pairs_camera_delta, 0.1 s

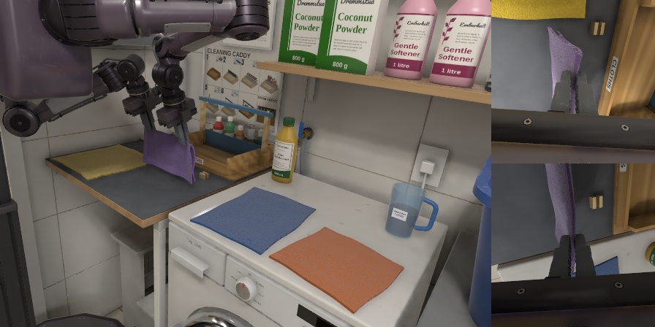R -188 -71 1056, 12 82 56, 64 -49 59, 5. L -319 -119 1153, 12 82 57, 63 -50 59, 6. Base. Camera 1321, 8 -93 -35

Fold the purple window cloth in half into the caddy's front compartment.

R: position x=+6 y=-8 z=+14 rotation rx=+0.9 ry=-0.1 rz=-1.1 grip=+2 | L: position x=+5 y=-8 z=+13 rotation rx=+0.6 ry=-0.1 rz=-0.5 grip=+2 | base forward=+0 left=+0 turn_left=+0.0
